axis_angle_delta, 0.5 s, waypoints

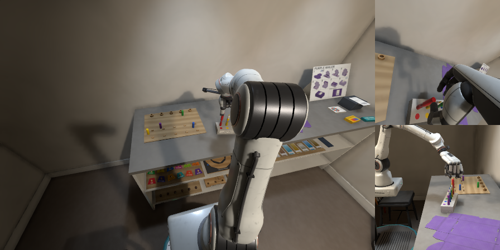R 649 -268 971, -2 -9 -100, 76 -64 4, 20, tips 25 35 160, 25 91 157, 9 61 105, -14 57 94, -30 56 84. Base. Camera 22 136 1519, 70 -17 -69, -24 -97 0

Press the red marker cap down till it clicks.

position: -0.7 0.6 -2.6; rotation: -0.64 0.55 0.53 0.1; gripper: 1.2; thumb: 0.0 0.8 -0.5; index: 0.0 -0.1 -0.1; middle: 0.0 0.0 0.0; ring: 0.0 0.0 0.0; little: 0.0 0.0 0.0
base: 0.0 0.0 0.0
